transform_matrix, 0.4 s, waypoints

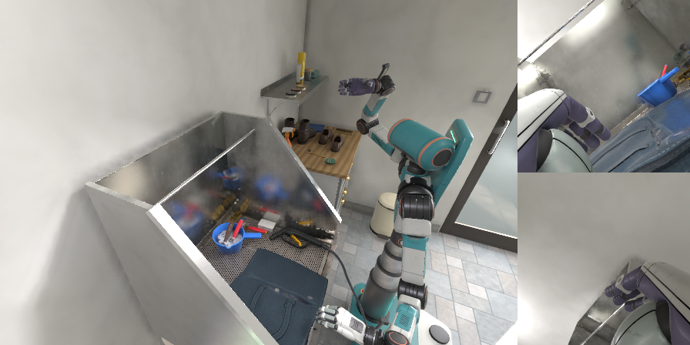R 370 -61 1549, 6 99 14, 100 -5 -7, 93, tips 15 -10 122, 21 103 119, 4 105 123, -13 105 119, -28 101 98. L 251 581 895, 71 -6 -71, -70 6 -71, 49, tips 15 -15 122, 21 -80 123, 4 -80 123, -12 -81 119, -27 -82 106. Camera 249 1097 1802, 38 -75 -54, -90 -44 -1
right matrix: 0.060 0.996 0.062 0.370 -0.143 -0.053 0.988 -0.061 0.988 -0.068 0.140 1.549; gripper: 0.093; thumb: 0.015 -0.010 0.122; index: 0.021 0.103 0.119; middle: 0.004 0.105 0.123; ring: -0.013 0.105 0.119; little: -0.028 0.101 0.098
left matrix: -0.081 -0.704 0.705 0.251 -0.997 0.058 -0.057 0.581 -0.001 -0.708 -0.706 0.895; gripper: 0.049; thumb: 0.015 -0.015 0.122; index: 0.021 -0.080 0.123; middle: 0.004 -0.080 0.123; ring: -0.012 -0.081 0.119; little: -0.027 -0.082 0.106

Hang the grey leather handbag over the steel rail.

left matrix: -0.081 -0.706 0.703 0.249 -0.997 0.058 -0.056 0.582 -0.001 -0.706 -0.709 0.882; gripper: 0.050; thumb: 0.014 -0.015 0.122; index: 0.021 -0.079 0.123; middle: 0.004 -0.079 0.123; ring: -0.012 -0.080 0.120; little: -0.027 -0.082 0.107
